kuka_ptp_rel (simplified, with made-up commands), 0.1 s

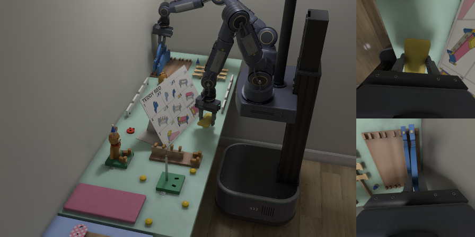R joints 1 56 5 52 -27 68 -80, 665 -223 149, 12 0 -99, 99 0 12, 12. L joints 5 21 -28 135 -27 17 69, 276 335 51, 0 1 -100, 97 -26 0, 52. Torso joints 460. Base. Camera 0 1951 1191, 21 -80 -57, -97 -25 0

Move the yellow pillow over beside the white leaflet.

R: GRIP(0.0)
L: PTP_REL {A1 0.47, A2 1.30, A3 0.04, A4 -0.03, A5 0.06, A6 -1.33, A7 -0.02}
L: GRIP(51.7)
